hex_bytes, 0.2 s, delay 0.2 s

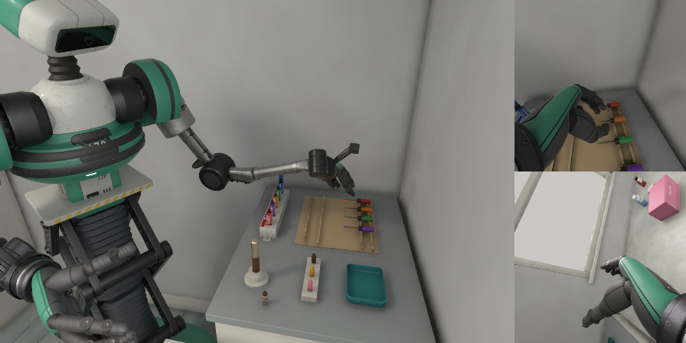R -185 309 326, 97 -17 15, 20 31 -93, 96, tips 15 -12 123, 21 106 124, 4 106 125, -13 107 122, -28 104 102. L 279 501 932, 57 82 5, -6 10 -99, 26, tips 15 -26 124, 23 -67 125, 6 -67 125, -10 -40 66, -21 -39 60. Base. Camera 610, -2 42 91, 100 4 0

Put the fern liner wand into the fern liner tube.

80080080080080080000080080080080080080080080080080080080080080080084285D8F17756C3898BA8800800800800800800800800800800800800800800800800800800
